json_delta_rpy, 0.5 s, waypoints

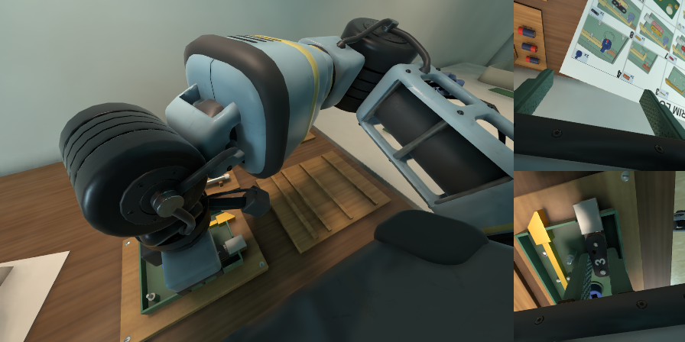R 340 -2 43, 0 0 -100, -100 1 0, 21. L 397 300 317, 41 0 -91, 0 100 0, 110. Base. Head -27 48. Camera 229 -36 338, 60 -31 -74, -45 -89 0

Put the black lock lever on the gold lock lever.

{"right": {"position": {"x": -0.2, "y": 0.0, "z": -0.3}, "grip": 0.33}, "left": {"position": {"x": -0.1, "y": 0.1, "z": 0.0}}, "head": {"pan": 0.1, "tilt": -0.1}}
